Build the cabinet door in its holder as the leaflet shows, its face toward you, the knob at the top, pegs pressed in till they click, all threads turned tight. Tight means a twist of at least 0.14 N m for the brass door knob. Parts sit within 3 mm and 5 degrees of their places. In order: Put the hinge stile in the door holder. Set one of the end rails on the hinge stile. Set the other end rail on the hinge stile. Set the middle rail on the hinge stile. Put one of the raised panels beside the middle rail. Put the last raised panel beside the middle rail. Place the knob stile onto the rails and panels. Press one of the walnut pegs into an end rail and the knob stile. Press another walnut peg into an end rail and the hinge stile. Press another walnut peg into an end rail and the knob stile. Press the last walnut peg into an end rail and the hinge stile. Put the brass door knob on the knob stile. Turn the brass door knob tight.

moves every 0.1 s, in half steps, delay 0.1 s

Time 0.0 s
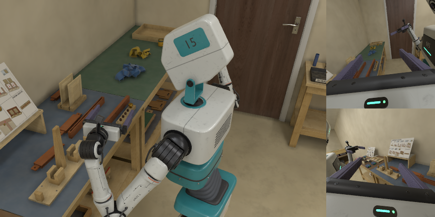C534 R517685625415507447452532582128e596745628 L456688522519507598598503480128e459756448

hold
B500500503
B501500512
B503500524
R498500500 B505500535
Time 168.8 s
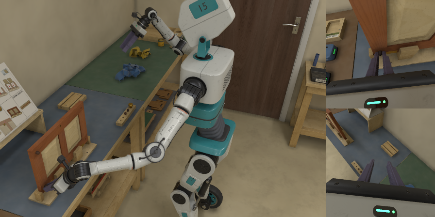C534 R443706708438574475462499592044e531714738 L376784506429566526534500594013e494738515

L500500502
L502498502
L502498502
hold
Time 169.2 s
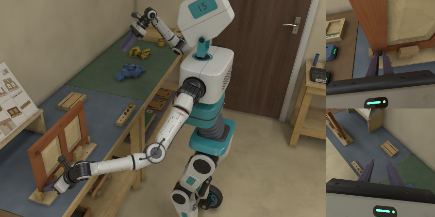C534 R443706708438574475462499592044e531714738 L376784506428565525534500594013e495738514

hold
L502498502502500502515
hold
hold
hold
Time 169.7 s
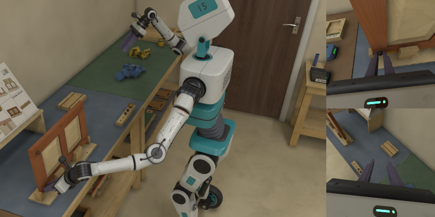C534 R443706708438574475462499592044e531714738 L376784506428564526533500594028e495739514

hold
L500502498
hold
hold
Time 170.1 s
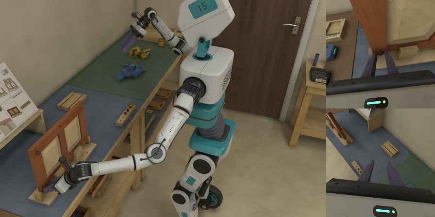C534 R443706708438574475462499592044e531714738 L376784506428564526533500594028e495739514

L510490497e511502495
L525478493500500498500e524502487
L537470490505498495500
L543468495513496491500
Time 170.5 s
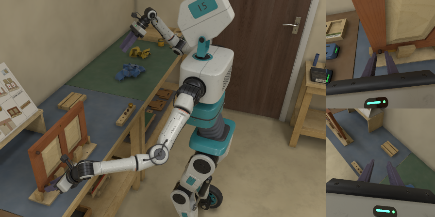C534 R443706708438574475462499592044e531714738 L380781505428565526533499594028e498739513

L550476516526494483500
L554488541537492476500
L550506568540488472500
L546520588540488469500
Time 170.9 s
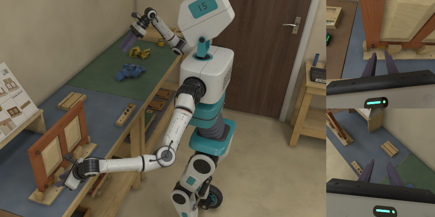C534 R443706708438574475462500592044e531714738 L391777510436568536525475593028e505738508

L539524597536490468500
L534524601532490470500e507522513
L538518603528490471500e509524513
L542508602526490471500e511518509
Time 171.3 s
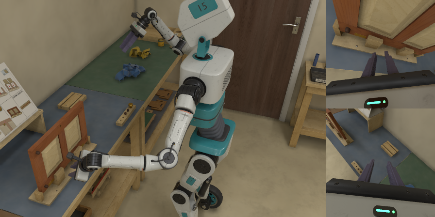C534 R443706708438574475462499592044e531714738 L399782532448570549508447585028e508742510

L544506600524490471500e509516509
L542504600522492470500
L540502601522492470500
L540500601520492470500
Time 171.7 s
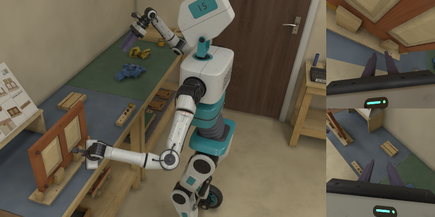C534 R443706708438574475462499592044e531714738 L409783554460572557488434574028e510746512

L540500601518492470500
L538498601515490472500e487516521
L536496601513490471500e483518524
L536494601512492469500e475514525
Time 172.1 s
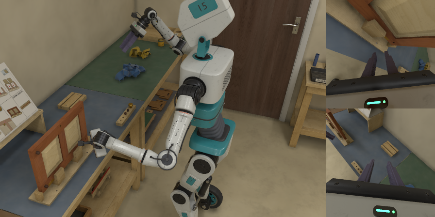C534 R443706708438574475462499592044e531714738 L417783577471572564468430564028e508748515

L534494601512492469500e470514529
L534494601510492471500e470516535
L534494601508492471500
L532490601508490469500
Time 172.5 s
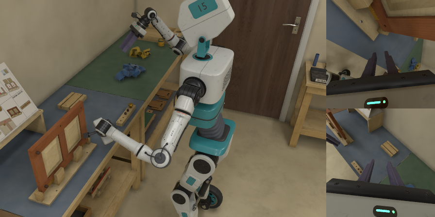C534 R443706708438574475462499592044e531714738 L426781603486572568446437556028e500752524

L530490600506490468500
L530490600504490470500
L530490600502490468500e463518570
L530488600500490468500
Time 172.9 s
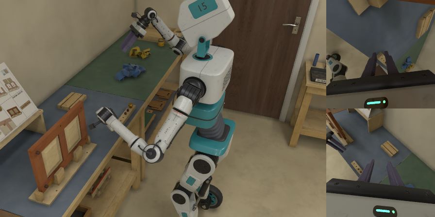C534 R443706708438574475462499592044e531714738 L433779625498572569428451549028e492756537

L533486599498488466500
L537484595496486463500
L540486589492484463500
L539492581490484463500
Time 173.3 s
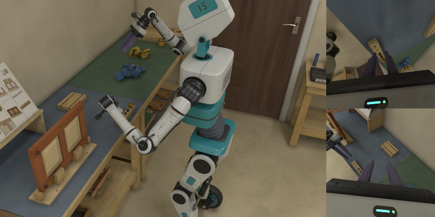C534 R443706708438574475462499592044e531714738 L440776644510573567415471543028e485757550

L528506566490486467500
L518520551489488473500
L510526533492490481500
L506524519493492489500
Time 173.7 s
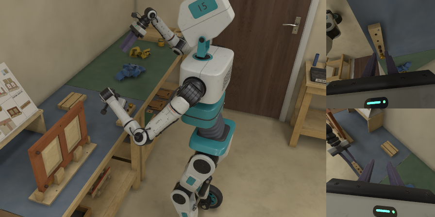C534 R443706708438574475462499592044e531714738 L446779658521575562406498535028e480756565

L503514508497496496500
hold
hold
hold
hold
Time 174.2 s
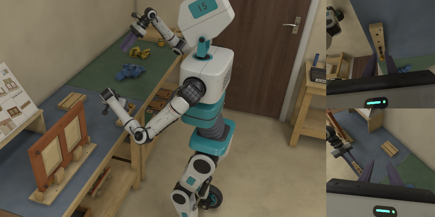C534 R443706708438574475462499592044e531714738 L446781659522576562406500533028e481756567

L502508504e507506509
L505516513
L508526521
L509530523502500500500
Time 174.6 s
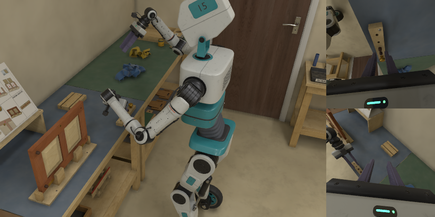C534 R443706708438574475462499592044e531714738 L447783661522576562406500533028e482757568

L509530523
L510526521
L506518515
L503512510
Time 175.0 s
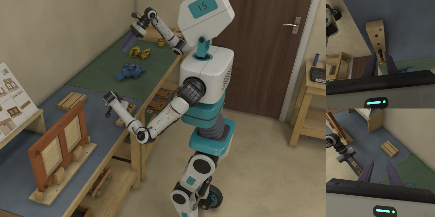C534 R443706708438574475462499592044e531714738 L449790666522575562406500533028e484759571

hold
L500502502
hold
hold
L500500500500500500472
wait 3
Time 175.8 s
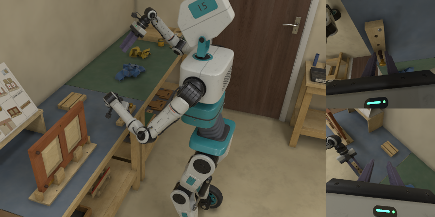C534 R443706708438574475462499592044e531714738 L449791667522575562406500533028e484759572

hold
hold
hold
hold
L500482500
